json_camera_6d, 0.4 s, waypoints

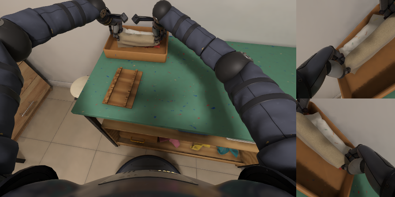R 46 -314 686, 7 46 89, -3 -89 46, 2, tips 16 42 124, 20 65 125, 4 52 126, -13 53 122, -27 55 110. L -158 -335 699, -4 45 89, -28 85 -44, 3, tips 15 -35 124, 21 -54 126, 4 -51 125, -12 -47 122, -28 -49 109. Base. Head 0 58. Camera 1260, 0 -53 -85
{"right": {"position": [0.046, -0.314, 0.686], "rotation": [-0.997, 0.059, 0.043, -0.033, -0.888, 0.459], "gripper": 0.002, "thumb": [0.016, 0.042, 0.124], "index": [0.020, 0.065, 0.125], "middle": [0.004, 0.052, 0.126], "ring": [-0.013, 0.053, 0.122], "little": [-0.027, 0.055, 0.110]}, "left": {"position": [-0.158, -0.335, 0.699], "rotation": [0.959, 0.267, -0.092, -0.280, 0.852, -0.443], "gripper": 0.003, "thumb": [0.015, -0.035, 0.124], "index": [0.021, -0.054, 0.126], "middle": [0.004, -0.051, 0.125], "ring": [-0.012, -0.047, 0.122], "little": [-0.028, -0.049, 0.109]}, "base": [0.000, 0.000, 0.000], "head": [0.002, 1.014]}

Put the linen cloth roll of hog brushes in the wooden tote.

{"right": {"position": [0.045, -0.300, 0.692], "rotation": [-0.997, 0.059, 0.043, -0.033, -0.886, 0.462], "gripper": 0.000, "thumb": [0.016, 0.047, 0.123], "index": [0.020, 0.064, 0.125], "middle": [0.004, 0.049, 0.125], "ring": [-0.013, 0.053, 0.122], "little": [-0.027, 0.055, 0.110]}, "left": {"position": [-0.159, -0.321, 0.705], "rotation": [0.959, 0.268, -0.092, -0.280, 0.852, -0.442], "gripper": 0.000, "thumb": [0.015, -0.041, 0.122], "index": [0.020, -0.050, 0.124], "middle": [0.004, -0.050, 0.124], "ring": [-0.012, -0.048, 0.122], "little": [-0.028, -0.050, 0.109]}, "base": [0.000, 0.000, 0.000], "head": [0.003, 1.013]}
